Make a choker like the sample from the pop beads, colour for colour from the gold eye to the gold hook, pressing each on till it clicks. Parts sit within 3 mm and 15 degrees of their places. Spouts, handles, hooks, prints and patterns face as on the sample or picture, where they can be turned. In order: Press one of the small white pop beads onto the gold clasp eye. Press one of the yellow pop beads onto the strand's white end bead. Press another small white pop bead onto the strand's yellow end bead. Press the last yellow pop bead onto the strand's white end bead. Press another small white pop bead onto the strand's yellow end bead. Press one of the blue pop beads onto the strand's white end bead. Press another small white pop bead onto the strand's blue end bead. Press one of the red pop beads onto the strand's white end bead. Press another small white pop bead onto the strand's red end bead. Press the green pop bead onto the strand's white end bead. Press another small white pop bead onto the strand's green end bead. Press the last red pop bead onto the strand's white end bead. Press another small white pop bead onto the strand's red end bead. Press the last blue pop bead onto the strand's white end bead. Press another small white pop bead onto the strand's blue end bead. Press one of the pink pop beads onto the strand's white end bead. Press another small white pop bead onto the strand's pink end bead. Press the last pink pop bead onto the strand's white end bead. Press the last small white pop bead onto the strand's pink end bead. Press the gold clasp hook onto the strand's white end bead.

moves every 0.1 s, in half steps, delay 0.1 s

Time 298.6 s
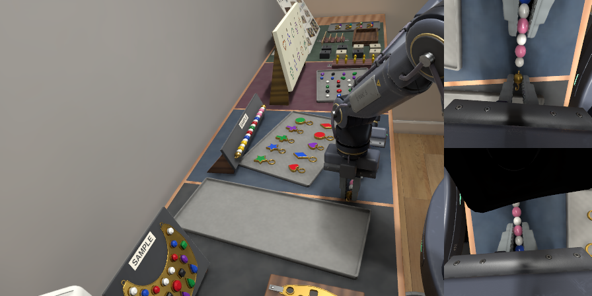C532 R565649429473582450412500547015e640562490 L556650412500600500588500453015e566539354

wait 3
L502498502
L504498506
L506500506
L506500506
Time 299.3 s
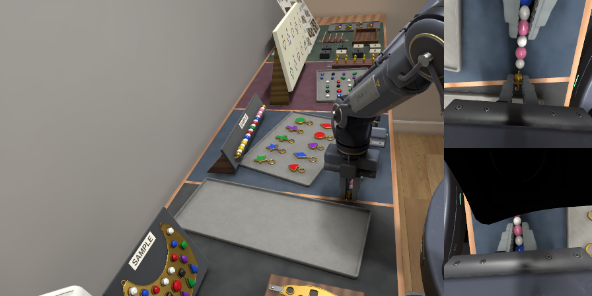C532 R565649429473582450412500547015e640562490 L556650412500600500588500453015e566539354

L508498507
L508498507
R498500494 L508498507
R497500490 L505498508
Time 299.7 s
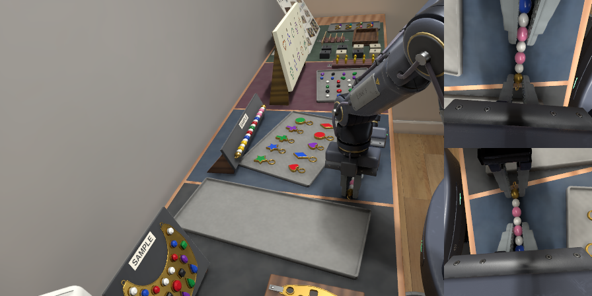C532 R565649429473582450412500547015e640562490 L557650414500600500588500453015e566539356

R495500486 L507498513
R493500483 L509498515
R491500479 L511496519
R490500477 L512496523
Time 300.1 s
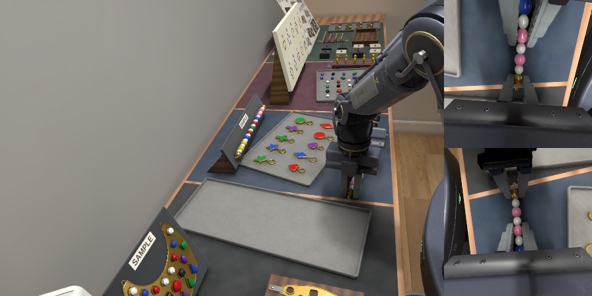C532 R565649429474583451412500548015e640561490 L557650414500600497588499453015e566539357

R490500475 L512496525508502499500
hold
hold
R493500483 L509496517
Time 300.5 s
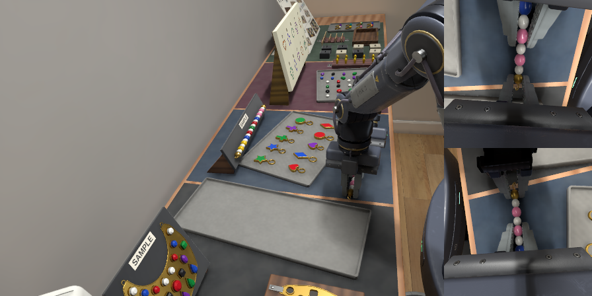C532 R565649429474584452412500548015e639560489 L557650414499600496588499453015e566540358

R497500490 L505496510
R498498494 L504496504
R500498498 L502496500
L500498498
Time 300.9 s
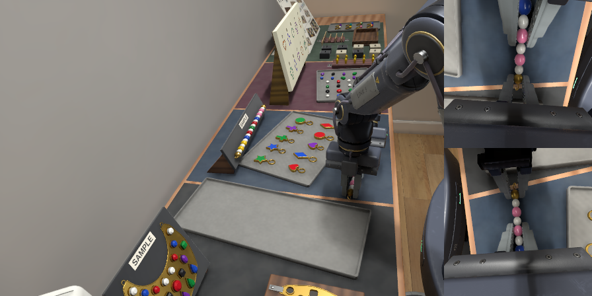C532 R565649429473583450412500548015e640561490 L557650414499600499588500453014e566539357

R500500498
hold
hold
R502500498500500500510
R502500498500500500509
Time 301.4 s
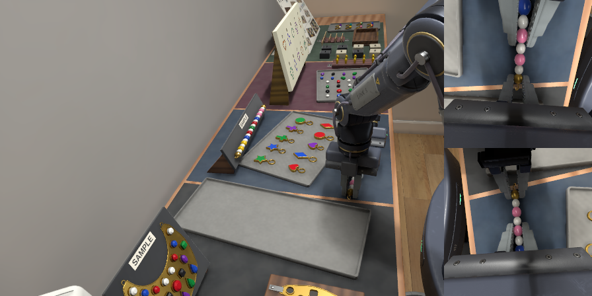C532 R565649429473582450412500547015e640561490 L557650414500600500588500453014e566539356

hold
hold
L500498496
L497498492
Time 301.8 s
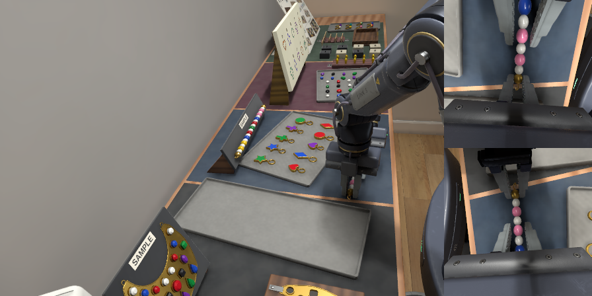C532 R565649429473582449412500547024e640562491 L557650414500600500588500453014e566539356

L493498483
L489500479
L489500479
L493498485
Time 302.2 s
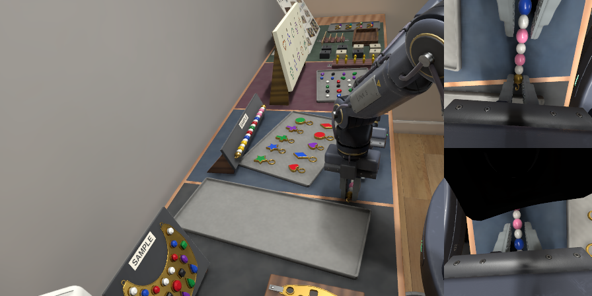C532 R565649429473582449412500547024e640562491 L555650411500600500588500453014e566539354

L497498492500500500510
L500498496500500500509
L500500498
hold
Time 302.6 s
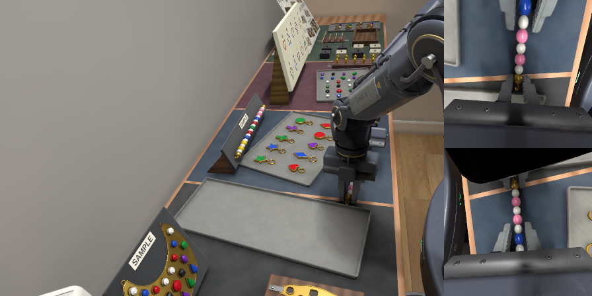C532 R565649429473582449412500547024e640562491 L555650410500600500588500453024e566539352

hold
hold
R500492500 L502492498
R500480500 L502480498
R500458498 L502458498
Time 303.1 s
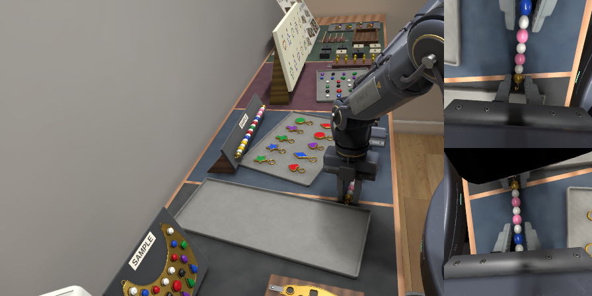C532 R565648429473582449412500547024e641561490 L555649410500600500588500453023e566539352

R502432498e533480482 L500430498
R502412498 L500410498
R502408500 L500404496
R506424506 L497420490
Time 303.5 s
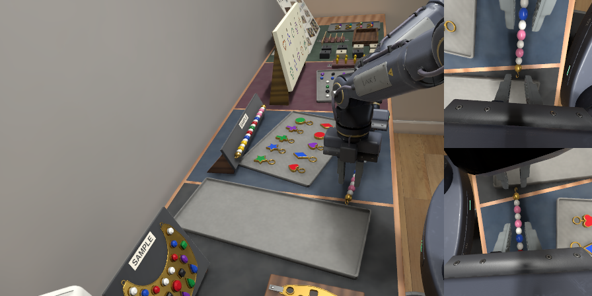C532 R565634429473582450412500548024e647557487 L555635410500600500588500453023e569537344

R511448517 L491446479
R518470529 L484472469
R522486536 L481490463
R520492531 L482498465
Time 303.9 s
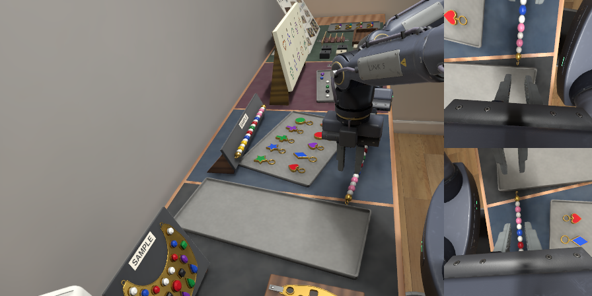C532 R568625434473582450412500548024e655553482 L552625405500600500588500453023e572536336

R513496521 L488500475
R507498509 L493500487
hold
hold
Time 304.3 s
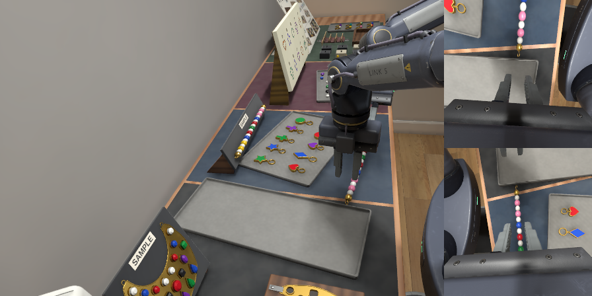C532 R570624438473582449412500547024e659553482 L550625401500600500588500453023e573536332

hold
hold
hold
hold
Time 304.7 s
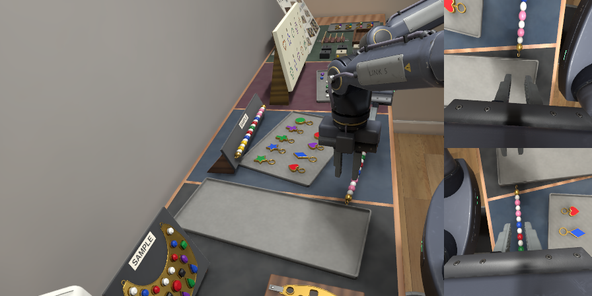C532 R570624438473582449412500547024e659553482 L550625401500600500588500453023e573536332

hold
hold
hold
hold
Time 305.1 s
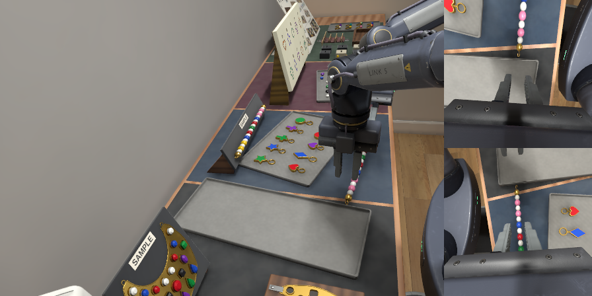C532 R570624438473582450412500547024e659553482 L550625401500600500588500453023e573536332

done
